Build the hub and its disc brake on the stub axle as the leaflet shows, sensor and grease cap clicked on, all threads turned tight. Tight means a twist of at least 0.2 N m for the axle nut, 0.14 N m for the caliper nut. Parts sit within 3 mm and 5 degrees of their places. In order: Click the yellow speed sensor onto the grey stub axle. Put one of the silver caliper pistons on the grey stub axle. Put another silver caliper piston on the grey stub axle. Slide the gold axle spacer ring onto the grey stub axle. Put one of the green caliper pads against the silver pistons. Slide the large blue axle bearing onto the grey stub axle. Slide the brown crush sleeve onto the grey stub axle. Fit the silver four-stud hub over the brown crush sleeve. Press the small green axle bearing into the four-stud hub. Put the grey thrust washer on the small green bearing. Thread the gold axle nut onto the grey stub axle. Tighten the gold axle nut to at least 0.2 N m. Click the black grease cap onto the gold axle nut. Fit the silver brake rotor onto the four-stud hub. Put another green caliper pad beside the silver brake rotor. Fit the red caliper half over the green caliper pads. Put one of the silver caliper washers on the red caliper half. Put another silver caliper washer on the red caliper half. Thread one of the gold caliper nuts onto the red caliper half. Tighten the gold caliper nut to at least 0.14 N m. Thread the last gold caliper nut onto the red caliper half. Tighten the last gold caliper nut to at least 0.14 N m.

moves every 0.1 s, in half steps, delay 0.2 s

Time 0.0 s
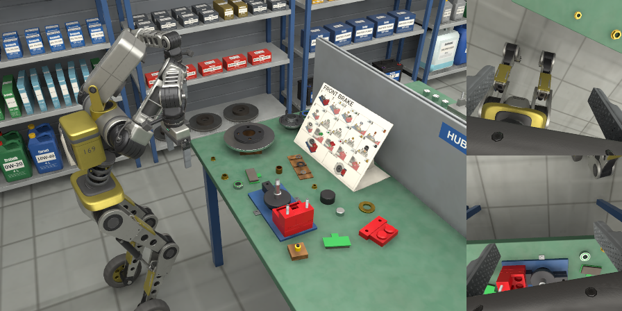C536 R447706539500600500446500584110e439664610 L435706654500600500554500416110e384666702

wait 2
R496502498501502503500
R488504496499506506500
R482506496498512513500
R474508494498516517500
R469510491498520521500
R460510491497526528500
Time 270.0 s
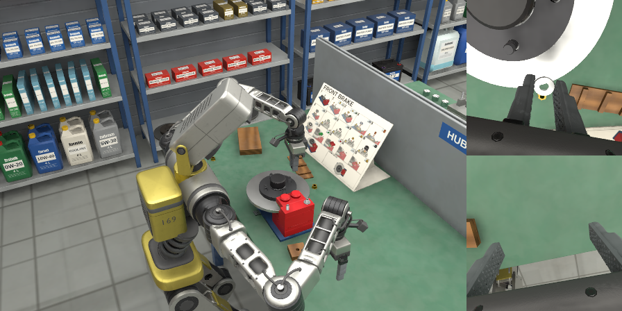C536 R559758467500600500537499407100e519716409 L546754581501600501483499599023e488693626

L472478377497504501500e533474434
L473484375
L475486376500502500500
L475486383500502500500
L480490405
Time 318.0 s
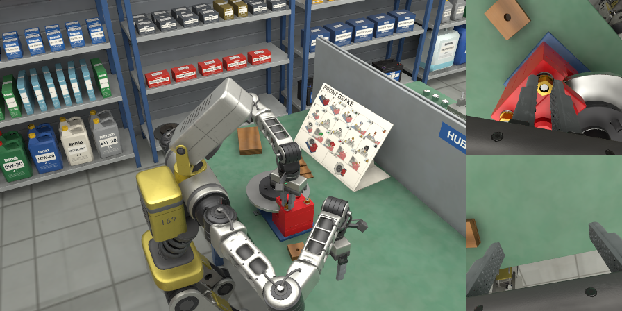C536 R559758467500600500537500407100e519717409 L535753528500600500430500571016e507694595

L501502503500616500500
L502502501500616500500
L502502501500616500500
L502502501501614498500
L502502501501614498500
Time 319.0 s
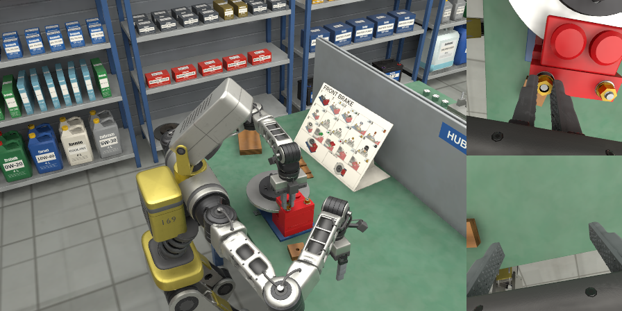C536 R559758467500600500537500407100e519717409 L535753528500600500598500521016e509704596

L502502501500616500500
L502502501500616500500
L502502501500614500500
L502502501500614500500
L502502501500614500500
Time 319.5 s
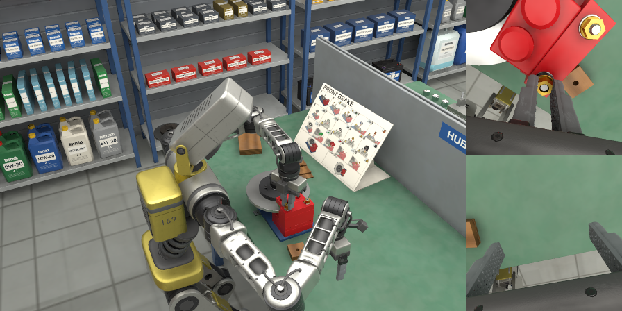C536 R559758467500600500537500407100e519717409 L535753528500600500573500432016e510707596

L502502501500614500500
L502502501500614500500
L502502501500616500500
L502502501500616500500
L502500501500606500500
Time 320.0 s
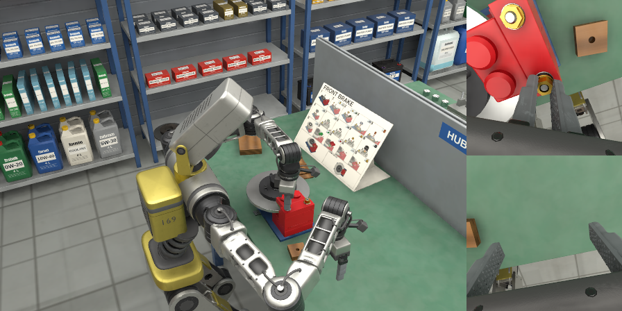C536 R559758467500600500537500407100e519717409 L535753528500600500466500406016e510710595

L502500501500566500500
L500500500500524500500
hold
hold
L502500501500500500512
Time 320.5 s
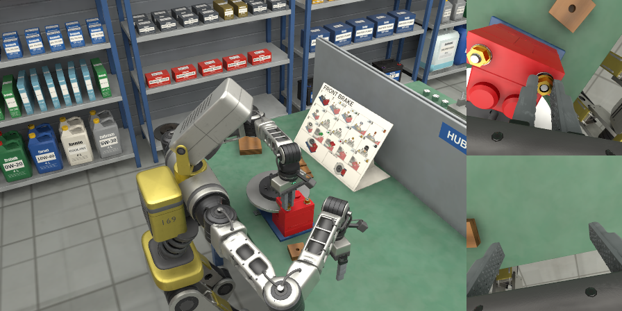C536 R559758467500600500537500407100e519717409 L535753528500600500418500443016e510711595

hold
hold
hold
L498500499500474500500
L498500499500428500500
L500500500500396500500
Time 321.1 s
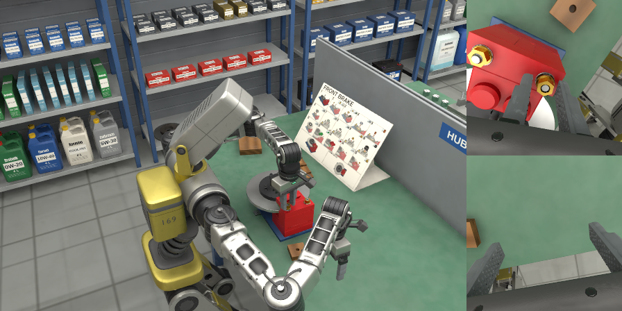C536 R559758467500600500537500407100e519717409 L535753528500600500418500443028e510711595

L500500500500384500500
L500500500500382500500
L500500500500382500500
L500500500500384500500
L500500500500384500500
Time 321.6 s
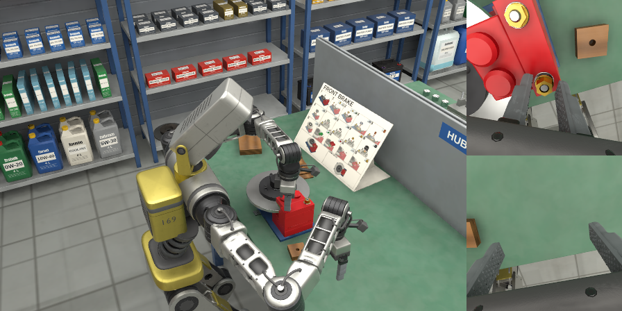C536 R559758467500600500537500407100e519717409 L535753528500600500492500400028e510709595

L500500500500382500500
L500500500500382500500
L500500500500382500500
L500500500501384498500
L500500500501384498500
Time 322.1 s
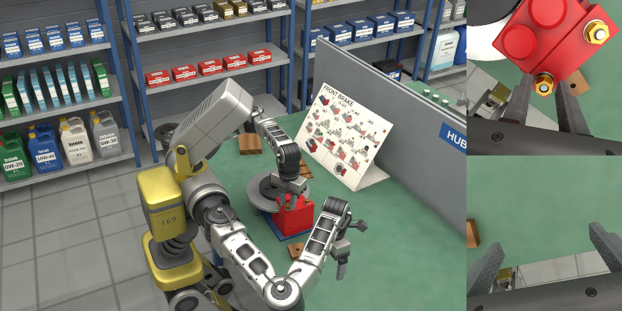C536 R559758467500600500537500407100e519717409 L535753528500600500579500438028e510707595

L500500500498382499500
L500500500498382499500
L500500500500384500500
L500500500500384500500
L500500500500382500500
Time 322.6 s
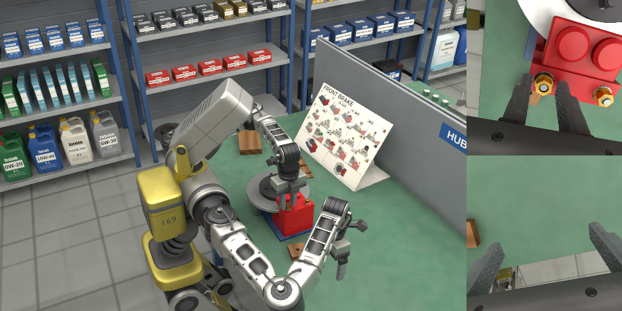C536 R559758467500600500537500407100e519717409 L535753528501600500591500541028e509703596

L500500500500382500500e494476499
L500500500500382500500
L500500500500384500500
L500500500500384500500
L500500500500382500500
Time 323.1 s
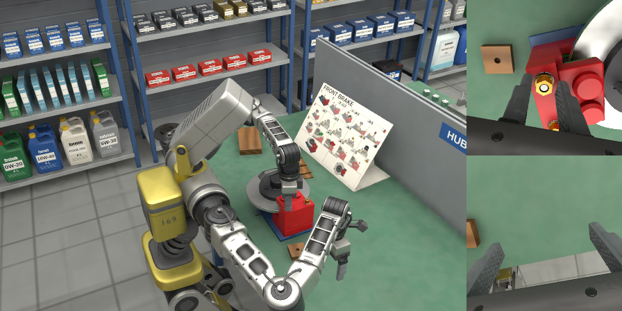C536 R559758467500600500537500407100e519717409 L535753528500600501494499600028e508698595

L500500500498382499500
L500500500498410499472
L500500500500456500500
L500500500
hold
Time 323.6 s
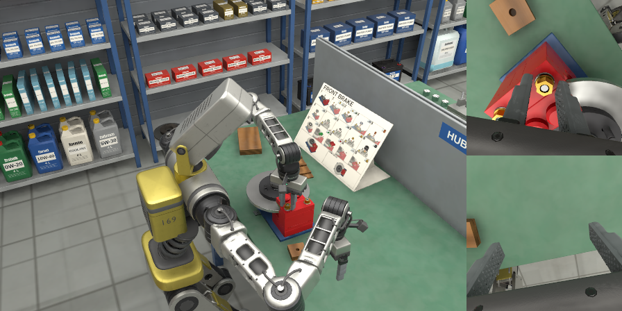C536 R559758467500600500537500407100e519717409 L535754528500600500412500548017e506693595

L500500500500526500500
L500500500500572500500
L500500500500606500500
L500500500500616500500
L500500500500616500500
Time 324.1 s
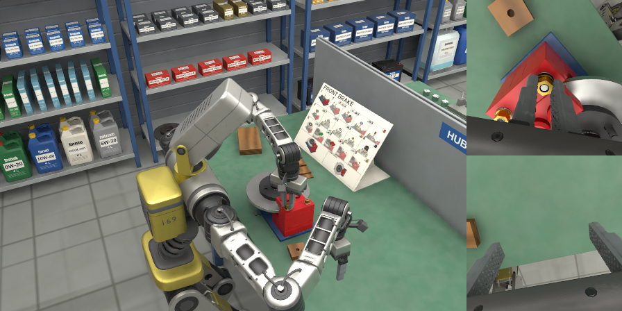C536 R559758467500600500537500407100e519717409 L535754528500600500423500564016e507694595

L500500500500616500500
L500500500500618500500
L500500500500618500500
L500500500500618500500
L500500500501618498500
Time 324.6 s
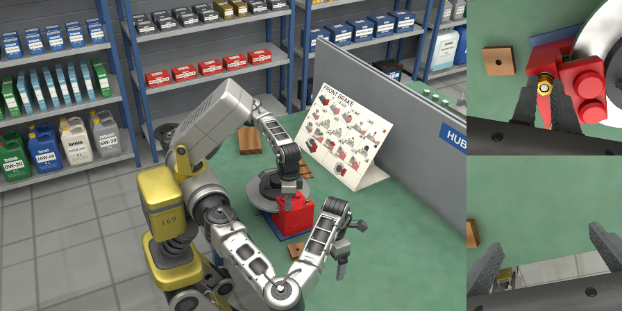C536 R559758467500600500537500407100e519717409 L535754528500600500509500600016e508700596

L500500500501616498500
L500500500500616500500
L502500501500618500500
L502500501501618498500
L502500501501618498500
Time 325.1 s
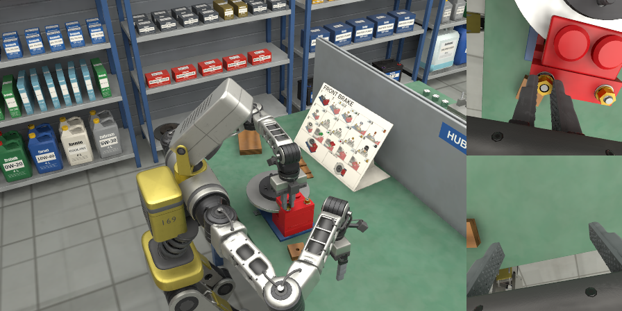C536 R559758467500600500537500407100e519717409 L535754528500600500596500528016e509704596

L502500501500616500500
L502500501500616500500
L502500501501618498500
L502500501500618500500
L502500501500616500500
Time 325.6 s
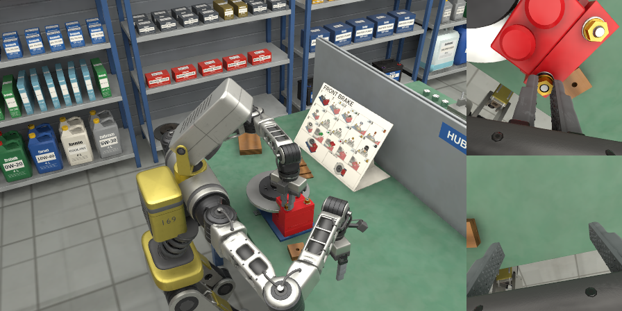C536 R559758467500600500537500407100e519717409 L535754528500600500569500427016e510707596

L502500501500616500500
L502500501500618500500
L502500501498618499500
L502500501498618499500
L502500501500592500500
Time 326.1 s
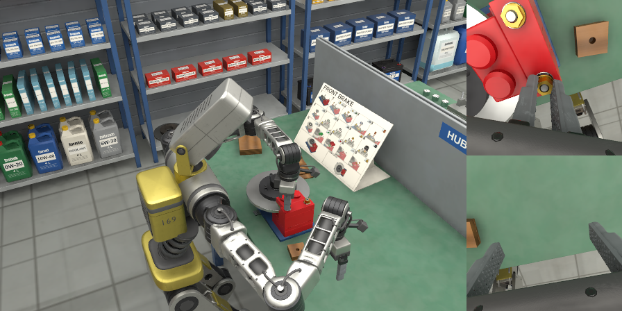C536 R559758467500600500537500407100e519717409 L535754528500600500467500406016e510710595

L503500499501544498500
hold
hold
L502500501500500500512
hold
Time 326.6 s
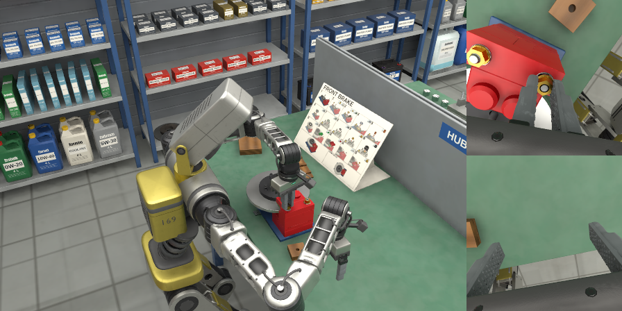C536 R559758467500600500537500407100e519717409 L535754528500600500418500443016e510711595

hold
L499500497
L499500497500492500500
L500500500500452500500
L500500500500408500500
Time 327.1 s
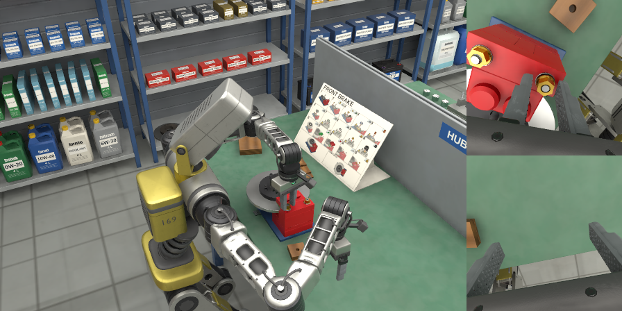C536 R559758467500600500537500407100e519717409 L535754528500600500417500444028e510711595

L500500500500386500500
L500500500500384500500
L500500500500384500500
L500500500500382500500
L500500500500382500500
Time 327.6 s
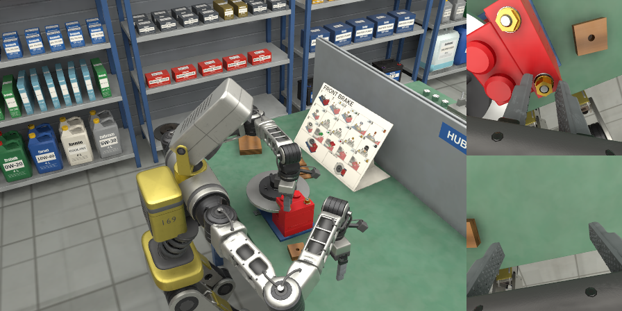C536 R559758467500600500537500407100e519717409 L535754528500600500481500402028e510710595

L500500500500382500500
L500500500500382500500
L500500500500384500500
L500500500500384500500
L500500500500382500500
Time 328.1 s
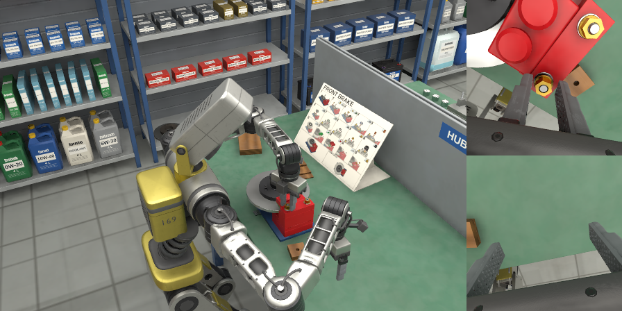C536 R559758467500600500537500407100e519717409 L535754528500600500572500430028e510707595

L500500500500382500500
L500500500500382500500
L499498502500384500500
L499498502500384500500
L500500500500382500500
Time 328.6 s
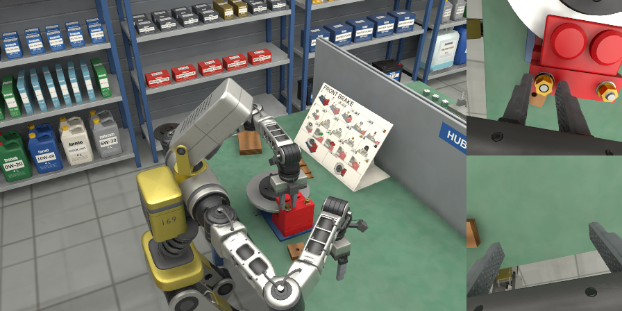C536 R559758467500600500537500407100e519717409 L535754528500600500591500541028e509704595

L500502500500382500500
L500500500500384500500
L500500500500384500500
L500500500500382500500
L500500500500382500500
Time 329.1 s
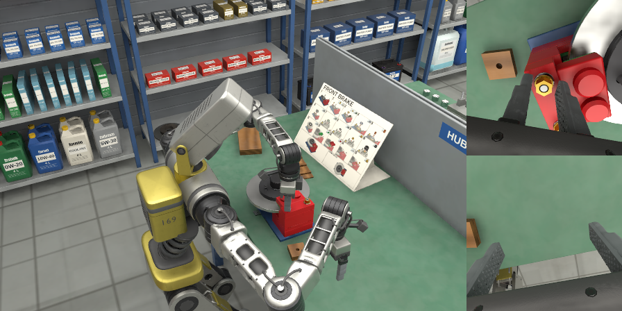C536 R559758467500600500537500407100e519717409 L535754528500600500506500600028e508700596

L500500500500382500500
L501500498500392500472
L500500500500432500500
L500498500500474500500
hold
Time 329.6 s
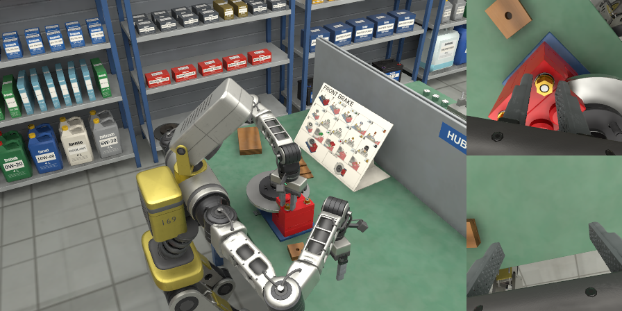C536 R559758467500600500537500407100e519717409 L535754528500600500415500553017e507695595

L500498500500508500500
L500498500500550500500
L500500500500594500500
L500500500500614500500
L500500500500616500500
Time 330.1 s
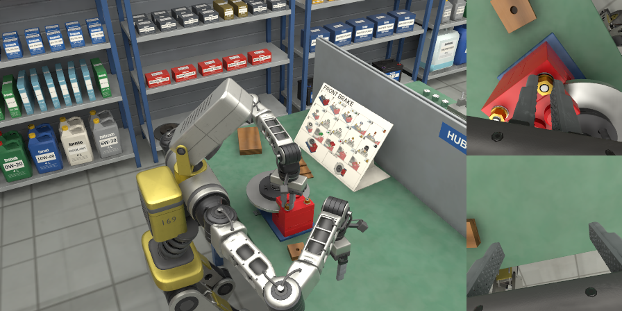C536 R559758467500600500537500407100e519717409 L535754528500600500417500556016e507695595

L500500500500616500500
L500500500500618500500
L500500500500618500500
L500500500500616500500
L500500500500616500500
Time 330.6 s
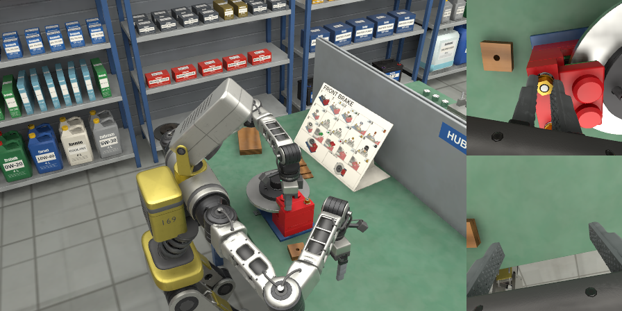C536 R559758467500600500537500407100e519717409 L535754528500600500510500600016e508700595

L500500500500618500500
L499500502500618500500
L499500502500618500500
L501500503500618500500
L501500503500616500500
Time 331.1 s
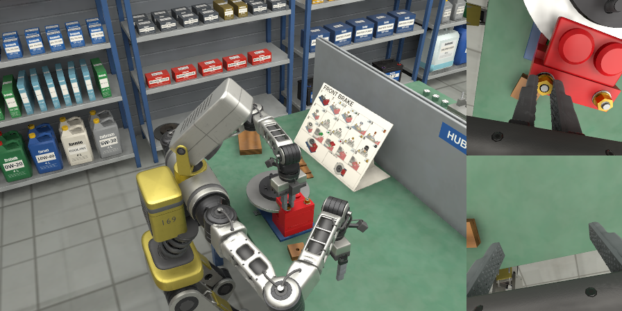C536 R559758467500600500537500407100e519717409 L535754528500600500593500537016e509705596

L502500501500616500500
L502500501500618500500
L502500501500618500500
L502500501500616500500
L502500501500616500500
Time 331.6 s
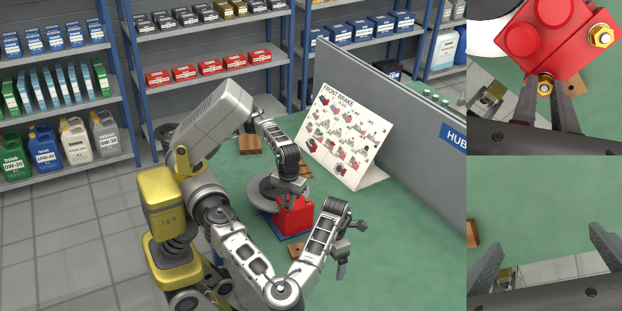C536 R559758467500600500537500407100e519717409 L535754528500600500576500435016e510708596

L502500501500618500500
L502500501500618500500
L502500501500616500500
L503500499498616499500
L503498499498610499500
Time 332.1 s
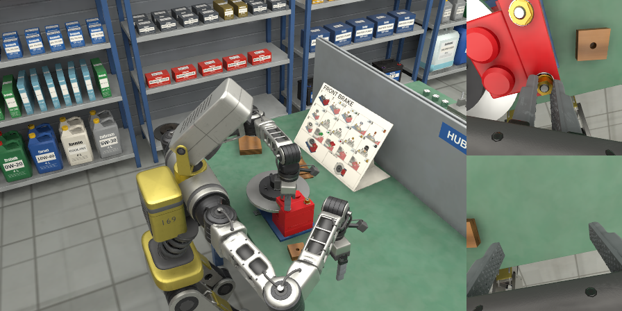C536 R559758467500600500537500407100e519717409 L534754528500600500477500403016e510710595

L503498499500570500500
hold
hold
L503498499498500499500
hold
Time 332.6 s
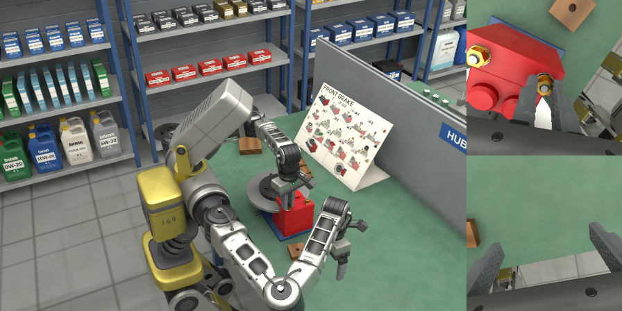C536 R559758467500600500537500407100e519717409 L535754528499600500418500443016e510712595

hold
L503498499501498498512
hold
hold
hold
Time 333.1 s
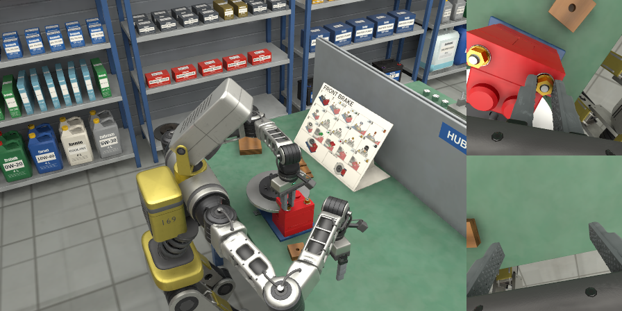C536 R559758467500600500537500407100e519717409 L535754529500600500417500444028e510711595

L498500499498492499500
L498500499498452499500
L500500500499408502500
L500500500499388502500
L500500500500384500500
